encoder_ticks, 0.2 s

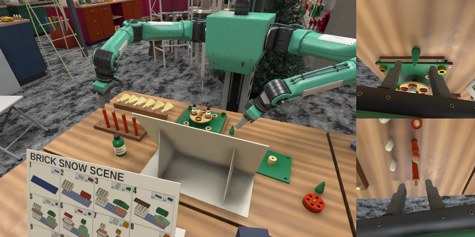R joints 98 35 -103 64 -95 88 -79, 763 -357 159, 8 -24 -97, 95 31 0, 36. L joints 97 58 -110 113 113 -55 -54, 512 197 88, -7 -49 -87, 99 -14 0, 50. Torso joints 525. Base. Camera 1243 337 606, -69 -44 -57, -52 85 -3
3166,2445,875,2776,967,3050,1150,36,3149,2708,796,3330,3328,1418,1429,50,525,0,0,2048

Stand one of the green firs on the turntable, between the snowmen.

3163,2445,875,2776,966,3047,1151,36,3133,2692,782,3327,3312,1445,1436,50,528,0,0,2048
